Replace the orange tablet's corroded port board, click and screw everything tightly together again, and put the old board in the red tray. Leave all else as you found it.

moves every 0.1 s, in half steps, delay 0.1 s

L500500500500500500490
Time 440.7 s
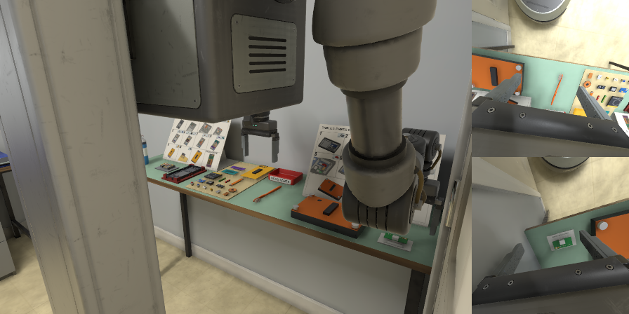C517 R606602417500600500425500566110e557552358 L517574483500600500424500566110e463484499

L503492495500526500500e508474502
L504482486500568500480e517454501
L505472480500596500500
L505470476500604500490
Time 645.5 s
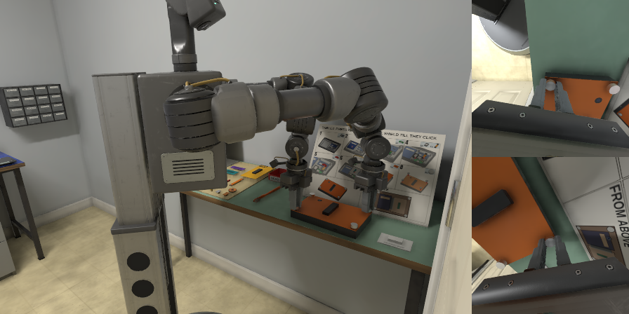C517 R603616464500600500582500557018e569518419 L546616472500600500576500565018e557522526

R498500501500576500500 L500500500500574500500
R498500501500608500500 L500500500500608500500e501484496
R498500501500620500500 L500500500500622500500
R500500500502622499500 L500500500500622500500
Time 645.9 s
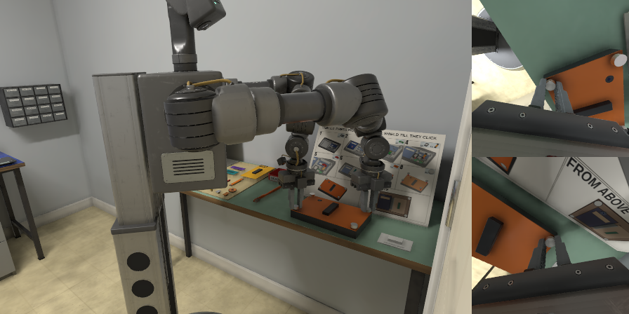C517 R603616464500600500600500492018e570523418 L546616472500600500600500501018e557519525

R500500500502624499500 L500500500500622500500e500484492
R500500500500622500500e500512500 L500500500500620500500
R500500500500622500500e499500502 L500500500500622500500
R500500500500622500500e501500502 L498498501500622500500
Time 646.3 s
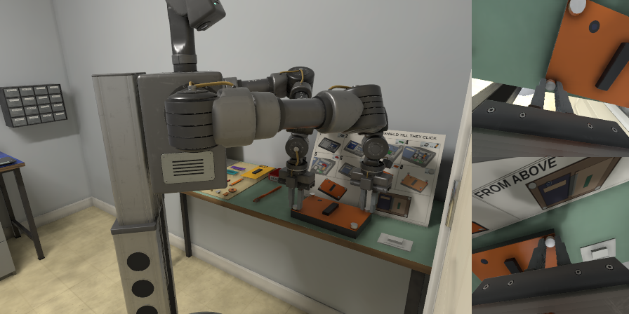C517 R603616464500600500555500417018e570526417 L546616472500600500563500423018e557516524

R500500500500622500500e498502499 L498498501500622500500
R500500500500622500500e498500501 L498498501500622500500
R500500500500622500500e500498500 L500498500500622500500
R500500500500622500500e500498500 L500498500500622500500
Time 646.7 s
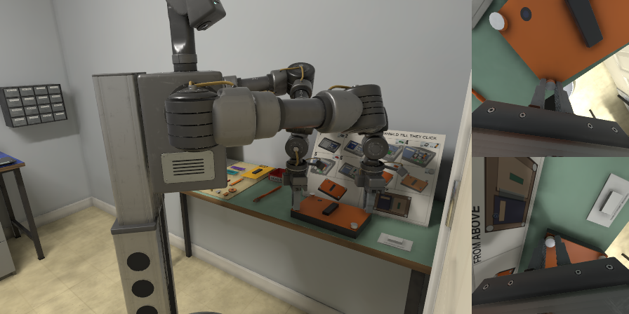C517 R603616464500600500469500405018e570526417 L546616472500600500479500402018e557513522

R499498498500622500500 L500498500500622500500
R499498498500622500500e502502499 L500498500500622500500
R499498498500622500500e500496500 L500498500498622501500
R499498498500622500500e502494501 L498498499498622501500
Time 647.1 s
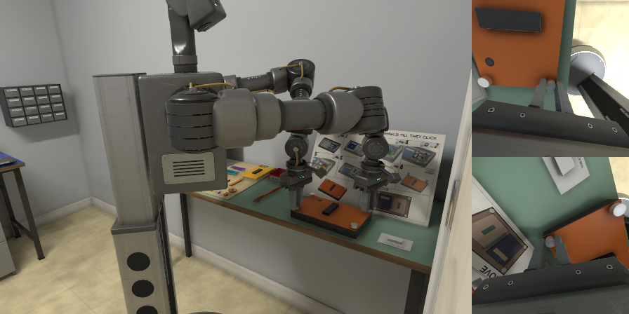C517 R603616464500600500407500464018e570526417 L546616472500600500411500455018e557510520

R500498500500622500500e501496502 L498498501500622500500
R500498500500620500500e500500500 L498498501500622500500
R498498501500624500500e500500500 L498498501500624500500
R498498501500624500500e500498500 L498498501500624500500
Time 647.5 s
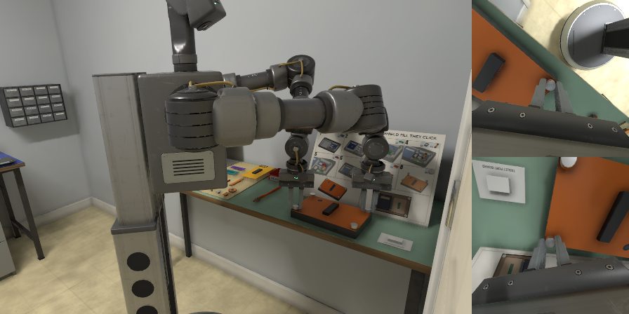C517 R603616463500600500414500550018e570526417 L546616473500600500409500541018e556507518

R499498502500622500500e498502501 L499498498500622500500
R498498501500624500500e499508498 L499498498500622500500
R498500501500624500500 L500498500499624498500
R499500502502596499500 L502498499499596498500
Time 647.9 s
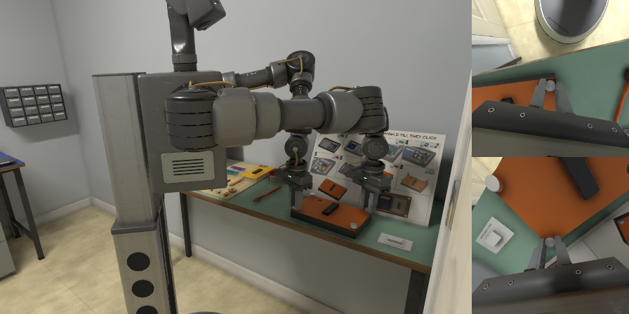C517 R603616463500600500485501599019e570528417 L546616473500600500475500597019e556503516

R499500502502548499500 L501498498500550500500
hold
hold
hold
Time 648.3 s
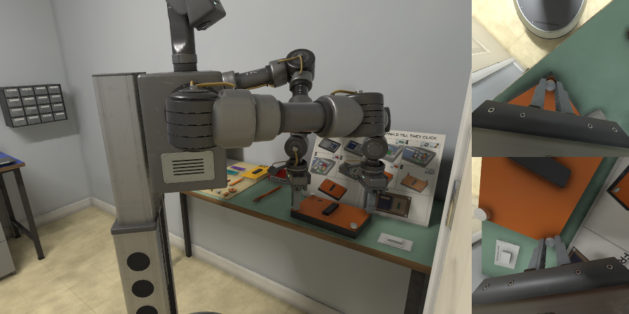C517 R603616463501600500506500600018e570529416 L546616473500600500497500600018e556503515

R499500502501502502512 L499500498500500500512
hold
hold
hold
hold
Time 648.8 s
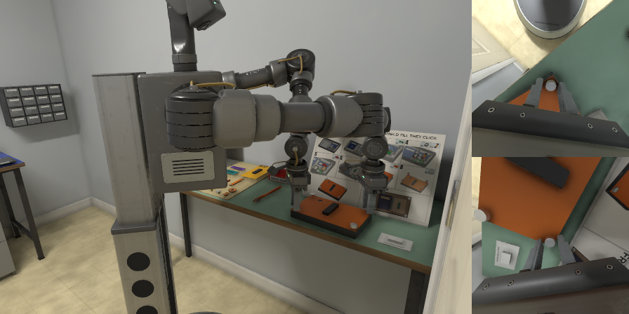C517 R603616464500600500507500600030e570529417 L546616472500600500497500600030e556503515

hold
R500498500 L500498500
R500494500 L500494500
R500490500 L500490500e497486497
R500486500 L500486500
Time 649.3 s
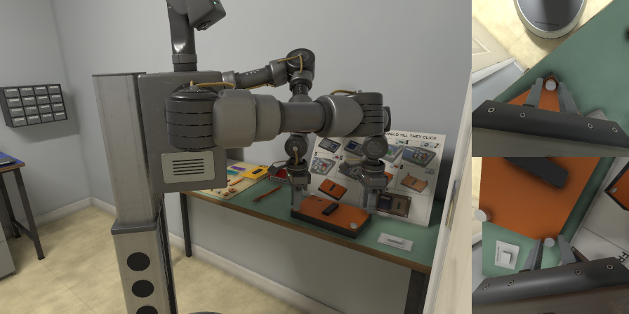C517 R603615464500600500507500600030e570529417 L546615473500600500497500600030e555502515

R504472484499500498510e509470481 L499476511500500500507
R511454457e517454451 L495464535
R518440432500500500518e521440427 L493454556500500500513
R522434417e515432421 L493450569
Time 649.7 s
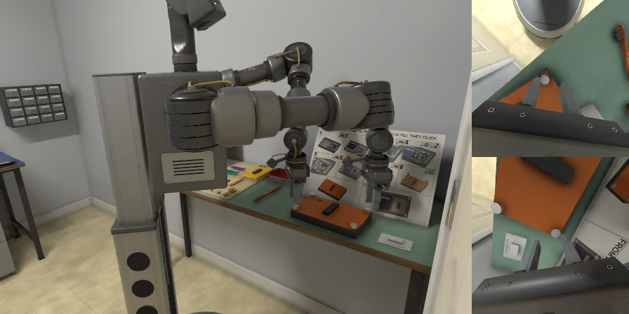C517 R606606456501600500507500600053e573520408 L545608479500600500497500600046e553494522

R519436422501500502507e508436427 L492450573500500500509
R516446433e502444441 L492450575e469466594
R510464455e498462465 L493456569500500500505e471482594
R505484482 L493466556
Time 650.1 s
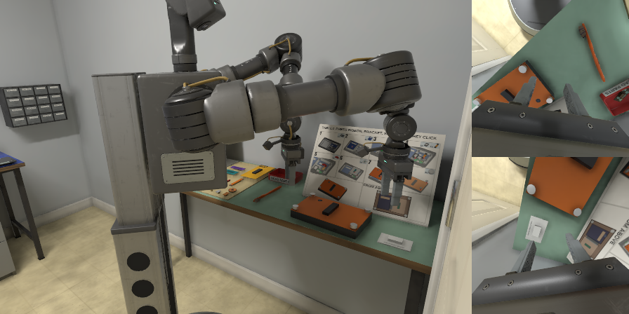C517 R609595442500600500507500600060e573509395 L544598494500600500497501600060e547487541

L497478538
hold
L501498502
R499500498
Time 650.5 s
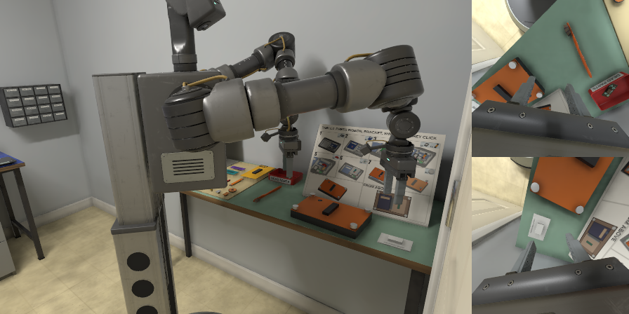C517 R609595441500600500507500600060e573508395 L543595499500600500497500600060e544485546

hold
hold
hold
L501500502
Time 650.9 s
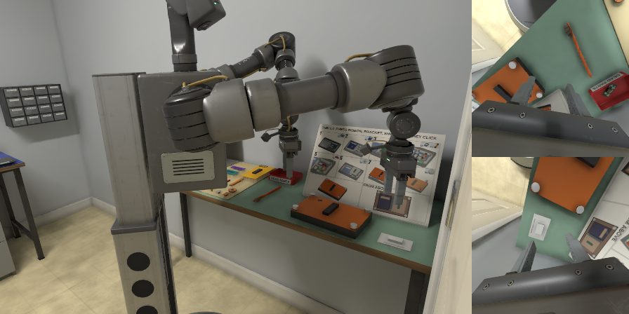C517 R609595441500600500507500600060e573508395 L543595499500600500497500600060e544485546

hold
hold
hold
R492504502500454500500 L526520497500496500492
R485508500500408500496 L554542491500492500479
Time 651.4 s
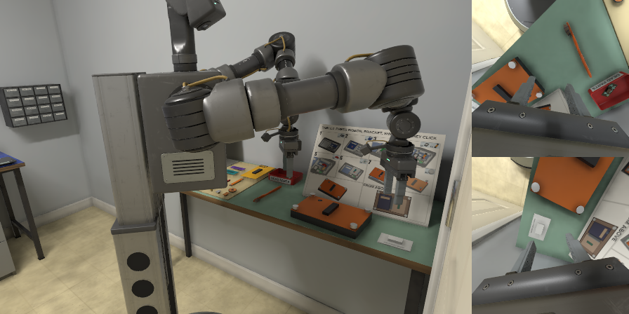C517 R609595441500600500504500600060e573508395 L544595499500600500497500600060e545487546

R483512499500388500500 L576558489500490500500e527548478
R485512498500390500500e496476499 L582562487500490500479e523516443
R483512499500386500500e495474504 L578554488500490500500e519492422
R481510499500386500496e495476504 L566534489499492498500e512486432
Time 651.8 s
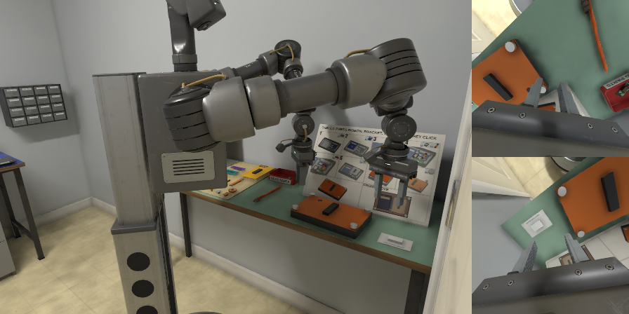C517 R606597441500600500431500572056e573503394 L560608497499600500490500599030e550492536

R481510499500388500500e495478504 L540514495e506494463
R481510499500390500500e495482506 L514504498
R482510501500390500500e499496498
R482512501500390500496e499498498
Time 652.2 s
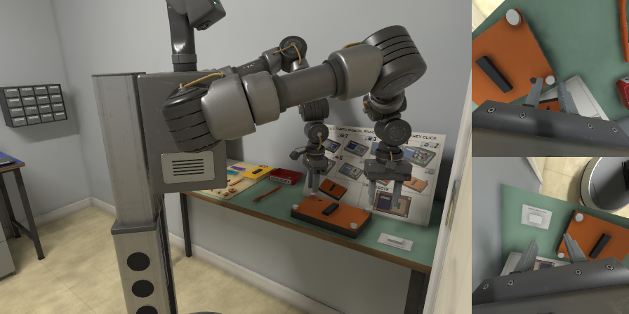C517 R602600441500600500400500497052e572500395 L567611496500600500487500599030e551491531

R483512499500388500500e501504498
R482512497500388500500e501502496
R483510499500390500500e502506493
R482510501500388500495e501502496
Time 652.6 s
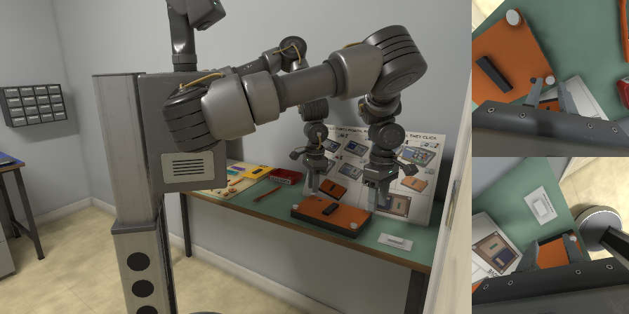C517 R598602441500600500434500425048e572501394 L567611496500600500487500599030e551491531

R482512501500388500500e502508493
R483512499500388500500e501504498
R483512499500388500500e501504498 L500500500
R484510501500388500496e500500500
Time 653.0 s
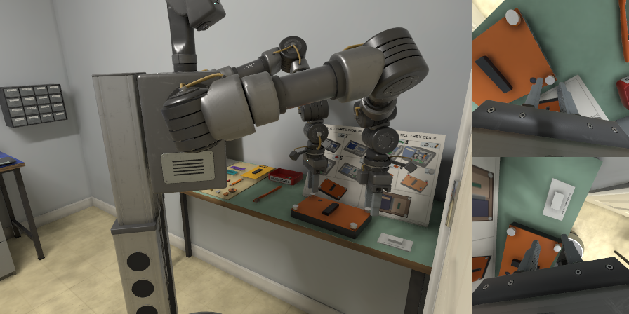C517 R594605441500600500511500401043e572501393 L567611496500600500487500599030e551491531

R481512499500388500500e501506498
R481510499500386500500e501504498
R483510499500388500500e501506498
R483510499500390500496e501506498
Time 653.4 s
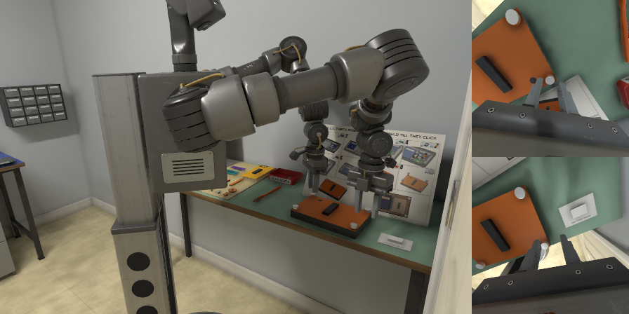C517 R590607441500600500581500441039e572502393 L567611496500600500487500599030e551491531

R484510501500388500500e501506498
R482508501500388500500e499498504
R482510501500386500500e501504502
R482508501500388500496
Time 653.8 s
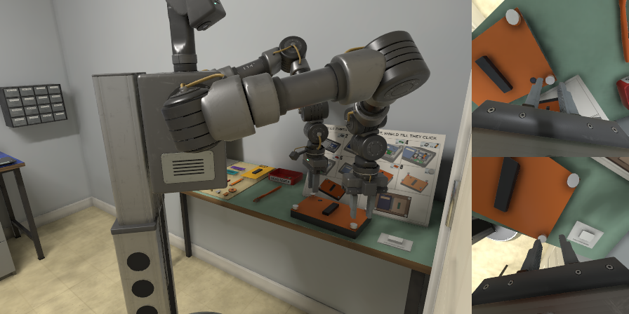C517 R587609441500600500598500519035e573503393 L567611496500600500487500599030e551491531

R483506499500388500500e501502496
R483504499500398500500e501502496
R489504499500434500500e501502496
R496500499498474501500
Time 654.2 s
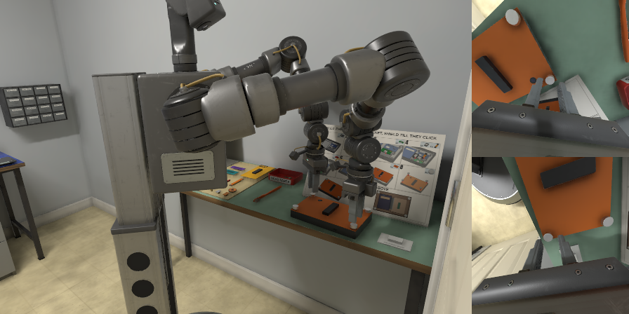C517 R583611441501600500558499582031e573503393 L567611496500600500487500599030e551491531

hold
hold
hold
hold
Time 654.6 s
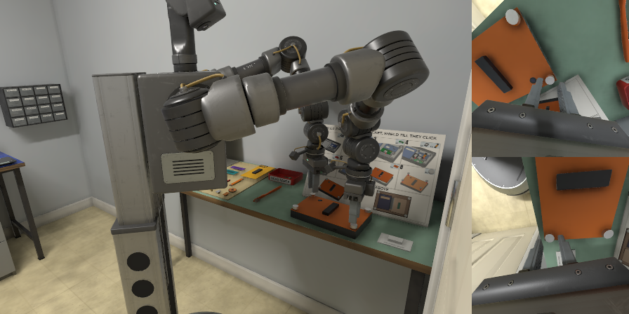C517 R583611441500600500554500584031e573503393 L567611496500600500487500599030e551491531

hold
R501500498 L498500499
hold
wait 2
R498516501 L501514498500458500500e508544535
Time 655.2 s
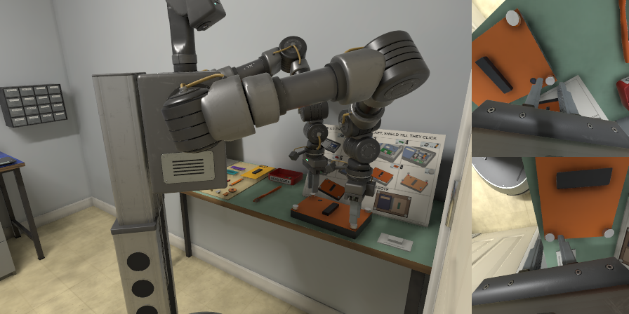C517 R583611440500600500554500584031e573503393 L566611496500600500487500599030e551491531

R498530499 L501528498500422500500e513580552
R500528500 L501530502500434500500e509576547
R501518502500500500470 L501520502500462500470
R500508500502500499500 L500508500500484500500
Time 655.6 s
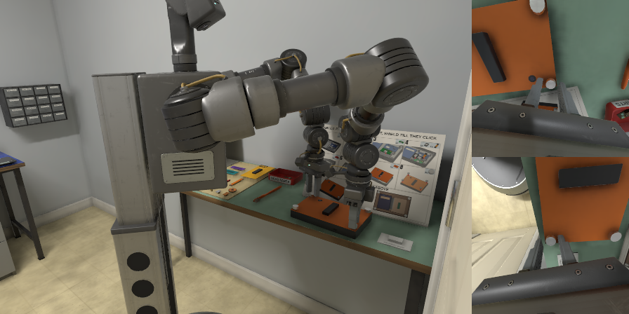C517 R583615440500600499554500584031e573507394 L567616496500600500448500586030e553505540

hold
hold
hold
hold
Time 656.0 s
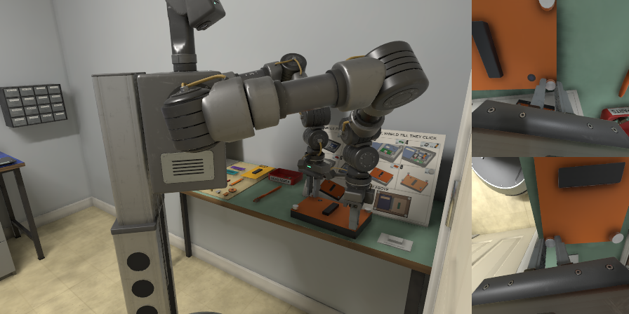C517 R583616440500600500554500584018e573507393 L566616496500600500445500583018e553505539

R500500500500508500500
R500500500500550500500
R500500500500596500500
R500500500500618500500
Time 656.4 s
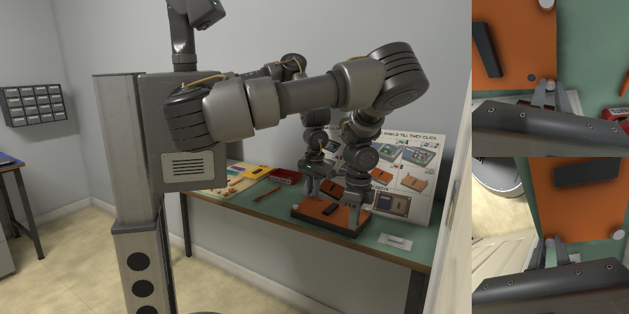C517 R583616440500600500572500569019e574510392 L566616496500600500445500584018e553505539

R500500500502622499500
R499500498500624500500
R500500500500624500500
R500500500500622500500e502522491
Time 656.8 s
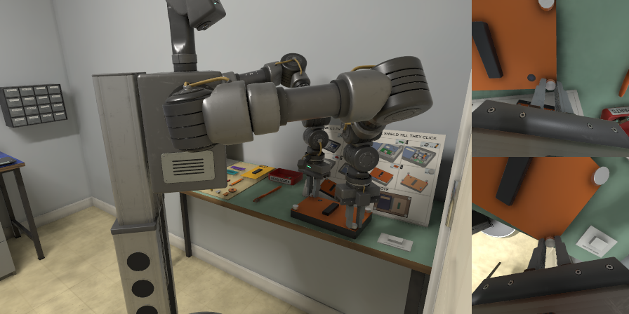C517 R583616440500600500599500487019e575516388 L566616496500600500445500584018e553505539

R500500500500622500500
R500500500500624500500
R500500500500624500500
R499500498500622500500e502520491
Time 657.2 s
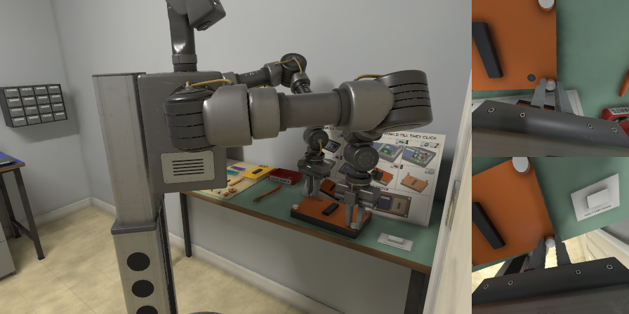C517 R583616440500600500552500415019e575521386 L566616496500600500445500584018e553505539

R498500499500624500500e499502498
R500500500500624500500
R500500500500624500500e501496504 Le499500498
R500500500500622500500
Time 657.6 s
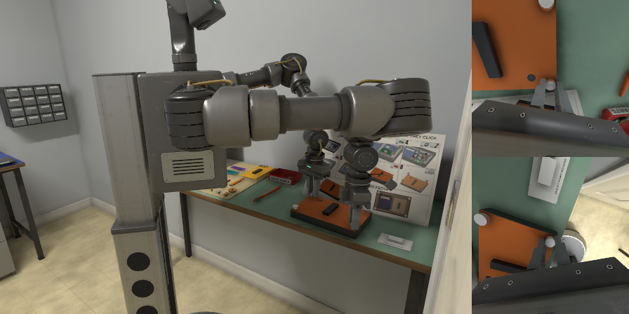C517 R583616440500600500466500406019e575522386 L566616496500600500445500584018e553505539

R500500500500622500500e501496502
R500500500500622500500e502500499
R500500500500624500500e501496502
R500500500502624499500e500496500 Le499500498
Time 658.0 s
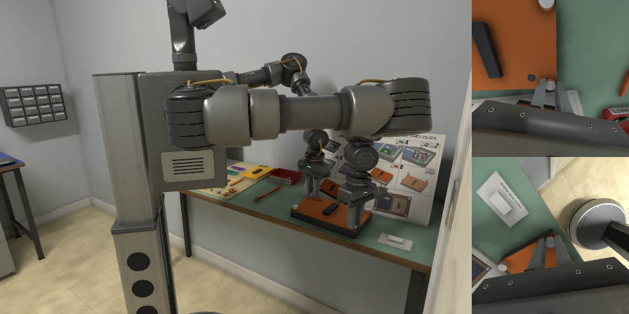C517 R583616440500600500405500468019e575522386 L566616496500600500445500584018e553505539

R500500500500622500500e500500500
R499500498500622500500e501500498
R500500500500622500500
R500500500500624500500e501516496
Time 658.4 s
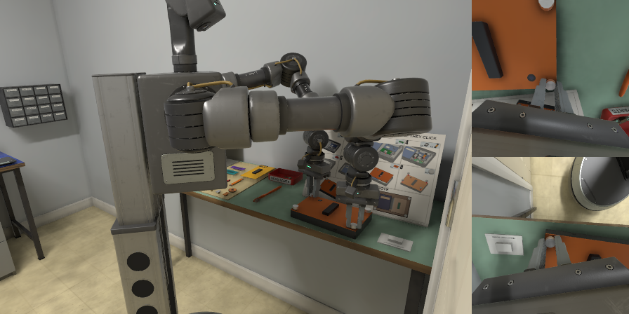C517 R583616440500600500416500554019e575522386 L567616496500600500445500584018e553505539

R500500500500618500500
R500500500500574500500
R500500500500528500500
hold
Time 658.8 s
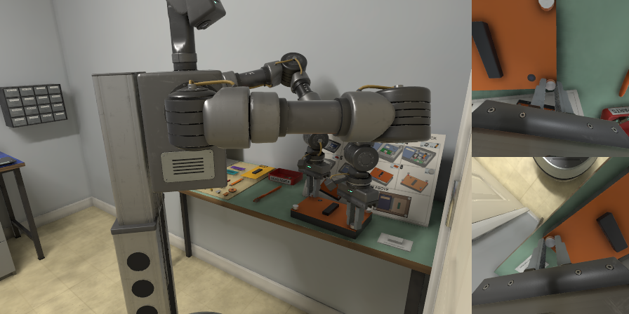C517 R583616440500600500467500594018e575525385 L567616496500600500445500584018e553505539

hold
R498500501500500500512 L499500498500500500512
hold
hold
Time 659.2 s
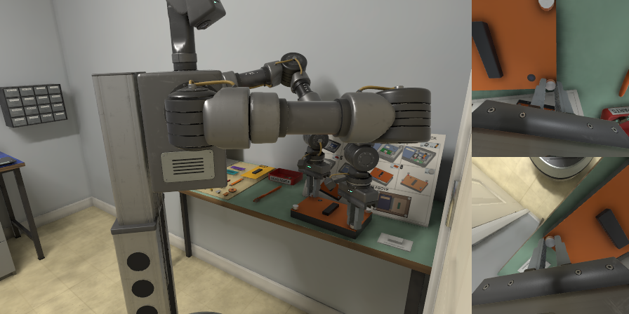C517 R583616440500600500468500595019e575525385 L567616495500600500445500584026e553505539

hold
L499498502
R500496500 L498496501
R500492500 L500492500
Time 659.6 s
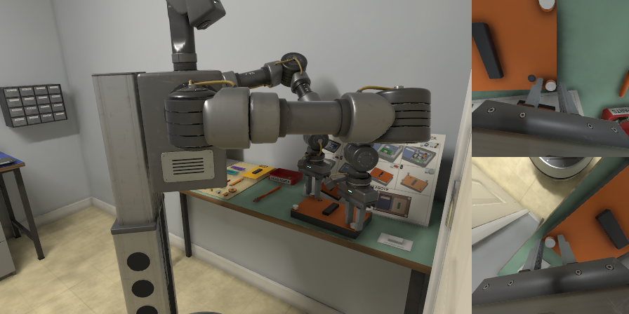C517 R583616440500600500468500595030e575525385 L566616496500600500445500584030e553504539

R500488500e500482500 L500486500e498496499
R504482499500500500507e501472502 L494480502500500500510
R523470500 L470464504
R544458502500500500516e498460509 L442446508500500500518
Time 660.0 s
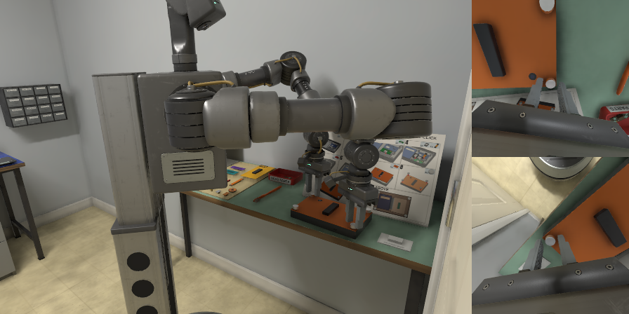C517 R584613440500600500468500595030e575520385 L565612496500600500445500584040e552501541

R561452501e497452511 L422436510
R569448501500500500509 L416434512500500500508
R573448502 L424442511
R571452502499500498505 L440454509
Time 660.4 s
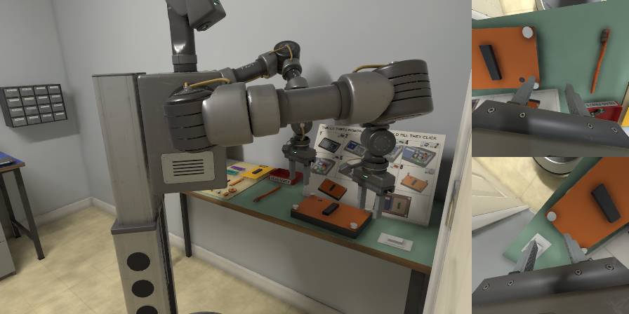C517 R597603441499600500468500595055e574512389 L549599498501600500445501584060e546489546

R561460501e494468531 L466474506
R546470499e493468527
R527482501e495478518
hold
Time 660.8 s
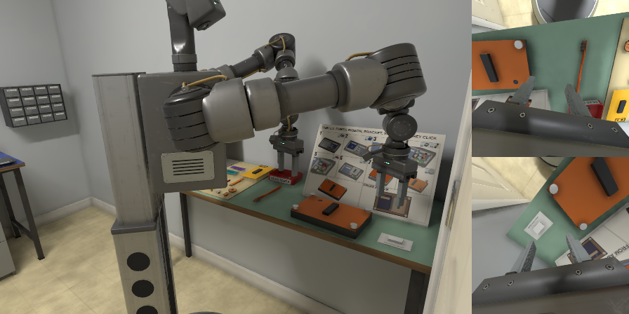C517 R609595441500600500468500595060e573506395 L544595499500600500445500584060e544486547

R500498500500500500500
R498500499
hold
hold
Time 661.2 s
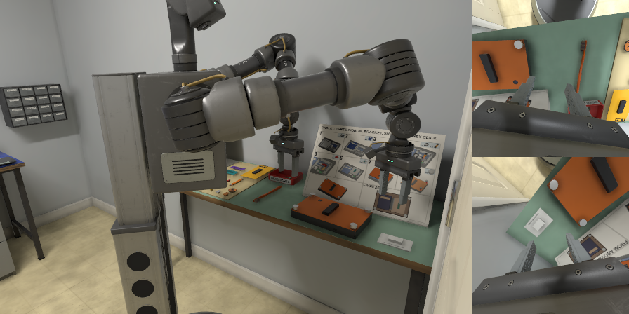C517 R609595441500600500467500595060e573506395 L544595499500600500445500584060e545486547

hold
hold
hold
hold
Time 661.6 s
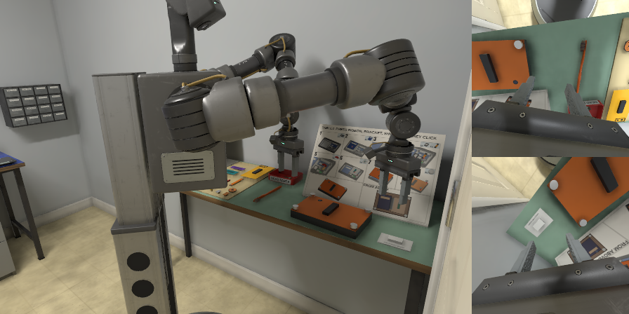C517 R609595441500600500467500595060e573506395 L544595499500600500445500584060e545486547

hold
hold
hold
hold
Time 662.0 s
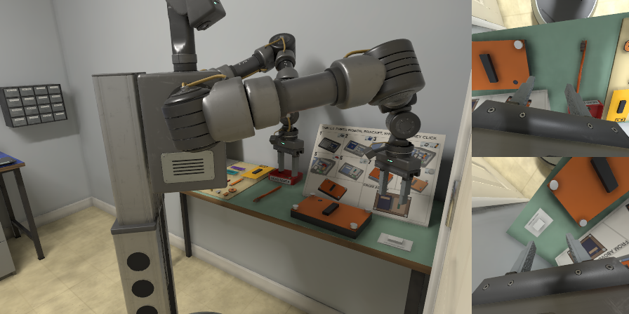C517 R609595441500600500468500595060e573506395 L544595499500600500445500584060e545486547

done
